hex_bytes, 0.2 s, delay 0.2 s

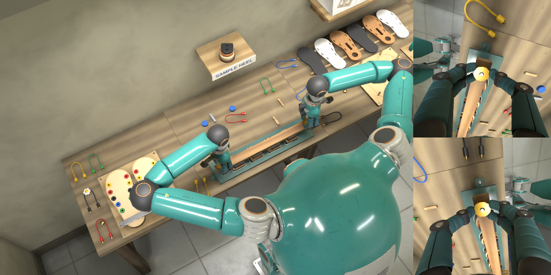R 308 1388 793, 0 100 0, 33 0 -94, 20, tips 0 -20 145, 12 18 146, -12 16 146. L -27 1387 616, 0 100 0, -64 0 76, 20, tips 0 20 146, 12 -16 146, -12 -18 147. Base. Camera 1475, -5 88 47, 100 6 0

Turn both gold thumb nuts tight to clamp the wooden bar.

7FF7F880380A7F2DC4F5780080080080080C8028008118108008057FF7FF7FEDCBF4E800800800800800800800800800800800800
